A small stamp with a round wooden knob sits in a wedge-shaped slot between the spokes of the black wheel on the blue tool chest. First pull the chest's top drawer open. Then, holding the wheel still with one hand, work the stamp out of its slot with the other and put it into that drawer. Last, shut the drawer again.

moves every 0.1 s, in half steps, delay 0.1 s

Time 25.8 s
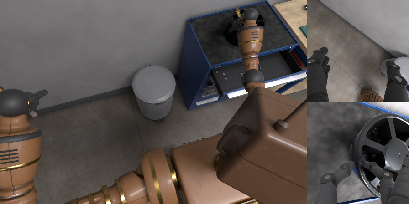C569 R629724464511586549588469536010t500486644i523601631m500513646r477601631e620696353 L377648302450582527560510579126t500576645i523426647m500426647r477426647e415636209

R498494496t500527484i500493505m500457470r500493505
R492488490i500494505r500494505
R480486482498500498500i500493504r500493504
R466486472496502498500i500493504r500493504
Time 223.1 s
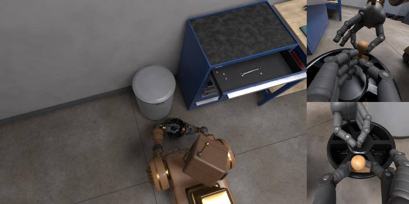C569 R567954342428567516522500598018t500483644i523577645m500518647r477578645e630887254 L550954346596529500501494400000t500510645i523492647m500492646r477492646e498878283

R514486498
R518486498
R484488504
R480486506
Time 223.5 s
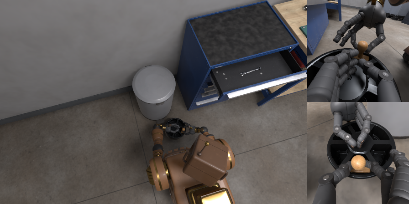C569 R567954342428567516522500598018t500483644i523577645m500518647r477578645e630887254 L550954346596529500501494400000t500510645i523492647m500492646r477492646e498878283

R514486500
R518486500
R484488504
R480486504
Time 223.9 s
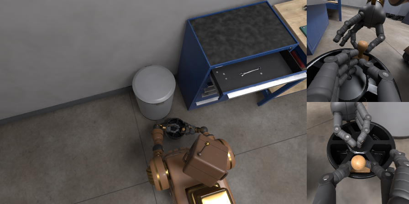C569 R567954342428567516522500598018t500483644i523577645m500518647r477578645e630887254 L550954346596529500501494400000t500510645i523492647m500492646r477492647e498878283

R514486498
R518486498
R484488504
R480486506
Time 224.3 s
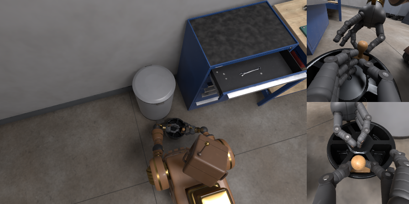C569 R567954342428567516522500598018t500483644i523577645m500518647r477578645e630887254 L550954346596529500501494400000t500510645i523492647m500492646r477492646e498878283

R514486500
R518486498
R484486504
R480486504
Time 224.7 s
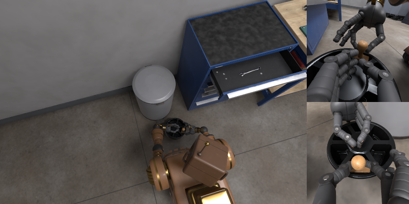C569 R567954342428568516522500598018t500483644i523577645m500518647r477578645e630887254 L550954346596529500501494400000t500510645i523492647m500492646r477492646e498878283

R514486498
R518486498
R484486506m500455470
R480486506
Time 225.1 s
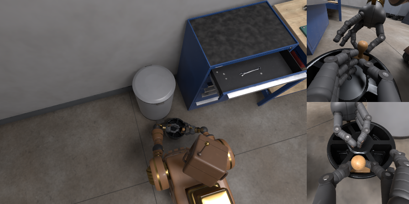C569 R567954342428568516522500598018t500483644i523577645m500518647r477578645e630887254 L550954346596529500501494400000t500510645i523492647m500492646r477492646e498878283

R514486498
R518486498
R484486504
R480486506 Lr500484505
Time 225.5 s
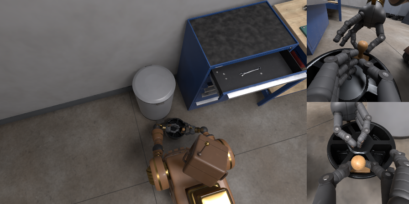C569 R567954342428568516522500598018t500483644i523577645m500518647r477578645e630887254 L550954346596529500501494400000t500510645i523492647m500492646r477492646e498878283

R514486500
R526486498
R504486500
R490486502
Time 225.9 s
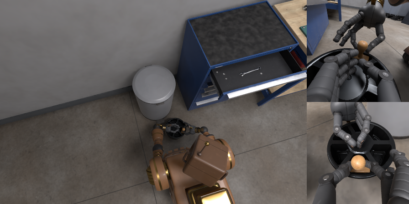C569 R568953342428567516522500598018t500483644i523577645m500518647r477578645e631886254 L550954345596529499501494400000t500510645i523492647m500492646r477491647e498878283

hold
hold
hold
R512486500
R520486498
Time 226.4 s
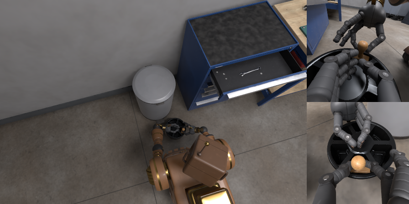C569 R567953342428567516522500598018t500483644i523577645m500518647r477578645e632886254 L550954345596529499501494400000t500510645i523492647m500492646r477491647e498878283

R494486502 Lr500485505
R470486506
R494486502
R524486498 Lr500484505
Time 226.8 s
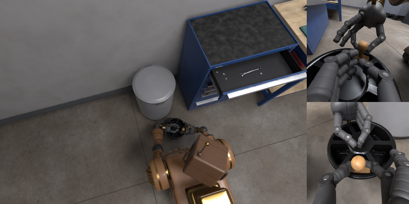C569 R566953342428567516522500598018t500483644i523577645m500518647r477578645e630887254 L549954346595530500502494400000t500510645i523492647m500492646r477492646e497878283

R504486502
R474486506
R496486502
R526486498 Lr500484505
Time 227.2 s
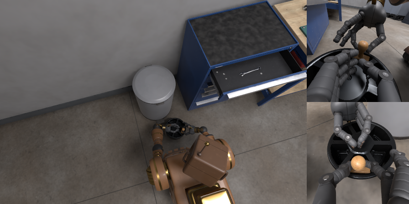C569 R566953342428567516522500598018t500483644i523577645m500518647r477578645e630887254 L549954346595530500502494400000t500510645i523492647m500492646r477492646e497878283

R504486502
R474486506
R496486502
R526486498
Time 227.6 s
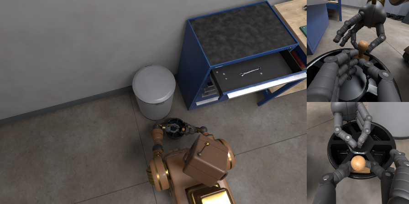C569 R566953342428567516522500598018t500483644i523577645m500518647r477578645e630887254 L549954346595530500502494400000t500510645i523492647m500492646r477492646e497878283

R504486502
R474486506
R496486502
R526486496
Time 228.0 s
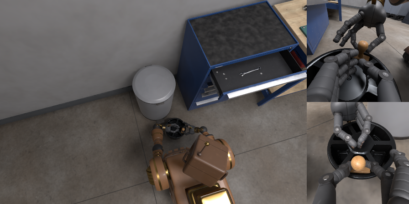C569 R566953342428567516522500598018t500483644i523577645m500518647r477578645e630887254 L549954346595530500502494400000t500510645i523492647m500492646r477492646e497878283

R504486500
R474486506
R504500500500500500500 L502500500500500500500m500499500
hold
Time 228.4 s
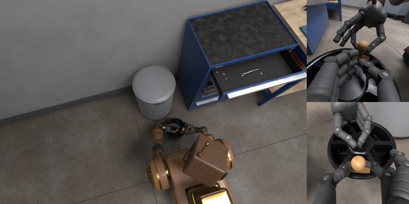C569 R566953342428567516522500598018t500483644i523577645m500518647r477578645e630887254 L549954346595530500502494400000t500510645i523492647m500492646r477492646e498878283

hold
Lr500494502
Lr500495502
R504496496500500500500 Lt500496500i500504500m500504500r500507500
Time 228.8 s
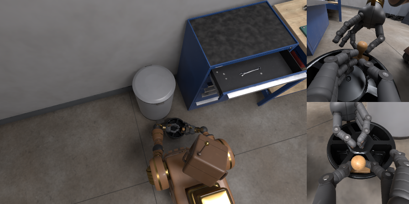C569 R567954342428567517522500598018t500483644i523577645m500518647r477578645e631886255 L551953346596529499501494400001t500510645i523492647m500491646r477484649e498878283

R506492496500506500500 L500506498498500502500r500510498
R508488494498510500500 L500510496498500504500t500499500i500501500m500499500r500508497
R518488494 L498514494t500491496i500505498m500505498r500512495
R522490496 L496518492498500504500t500496498i500502499m500503499r500507497
